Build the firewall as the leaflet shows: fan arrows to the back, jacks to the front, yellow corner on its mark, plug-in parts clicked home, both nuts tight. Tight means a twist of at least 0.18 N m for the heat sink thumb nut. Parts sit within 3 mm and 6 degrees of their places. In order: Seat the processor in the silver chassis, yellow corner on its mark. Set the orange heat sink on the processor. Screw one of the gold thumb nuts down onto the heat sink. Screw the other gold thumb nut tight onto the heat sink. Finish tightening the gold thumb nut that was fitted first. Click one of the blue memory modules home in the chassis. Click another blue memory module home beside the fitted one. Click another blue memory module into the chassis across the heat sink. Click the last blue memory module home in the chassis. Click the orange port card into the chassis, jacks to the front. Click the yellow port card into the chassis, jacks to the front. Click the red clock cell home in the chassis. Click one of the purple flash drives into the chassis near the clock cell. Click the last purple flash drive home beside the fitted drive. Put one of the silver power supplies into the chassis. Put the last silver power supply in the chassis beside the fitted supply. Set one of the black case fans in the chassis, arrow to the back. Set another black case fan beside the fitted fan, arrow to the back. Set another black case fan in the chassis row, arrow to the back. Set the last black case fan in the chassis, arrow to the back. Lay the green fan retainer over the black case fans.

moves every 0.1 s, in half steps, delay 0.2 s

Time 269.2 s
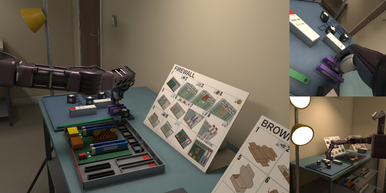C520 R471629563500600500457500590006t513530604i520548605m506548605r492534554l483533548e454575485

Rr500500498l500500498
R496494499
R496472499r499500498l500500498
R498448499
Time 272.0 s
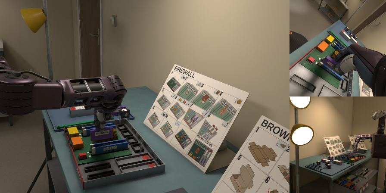C520 R468611462500600500460499592005t513530604i520548605m506548605r491536547l482535543e426559404

R498546459
R499546482
R499532498
R501514502
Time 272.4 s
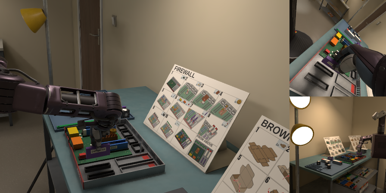C520 R468619446500600501461499592005t513530604i520548605m506548605r491536547l482535543e421557401

R499502502
R499500502
hold
hold
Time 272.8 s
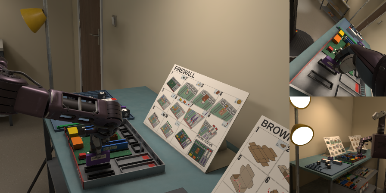C520 R468623446500600501461499592005t513530604i520548605m506548605r491536547l482535543e422558402

hold
hold
R499500504
hold
R499500504
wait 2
R499498502
